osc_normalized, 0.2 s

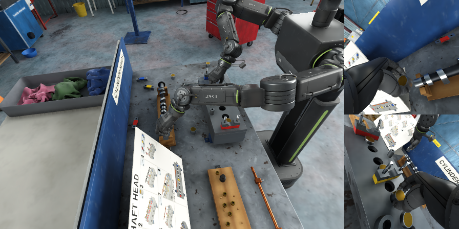R 445 -8 139, 0 0 -100, 86 51 0, 23, tips 14 20 104, 20 56 106, 5 56 105, -9 35 47, -18 35 43. L 716 223 133, 0 0 -100, -95 -31 0, 23, tips 13 -21 105, 20 -56 105, 5 -57 105, -8 -36 47, -18 -35 42. Base. Camera 672 728 773, 1 -68 -73, -99 8 -9

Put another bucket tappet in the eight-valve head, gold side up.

[0.000, 0.000, -0.004, 0.000, 0.000, 0.000, 0.79, 0.000, 0.000, 0.000, 0.000, 0.000, 0.000, 0.000, 0.000, 0.000, 0.000, 0.000, 0.000, 0.000, 0.000, 0.000, 0.000, 0.000, 0.000, 0.000, 0.000, 0.000, 0.78, 0.000, 0.000, 0.000, 0.000, 0.000, 0.000, 0.000, 0.000, 0.000, 0.000, 0.000, 0.000, 0.000, 0.000, 0.000, 0.000, 0.000, 0.000]
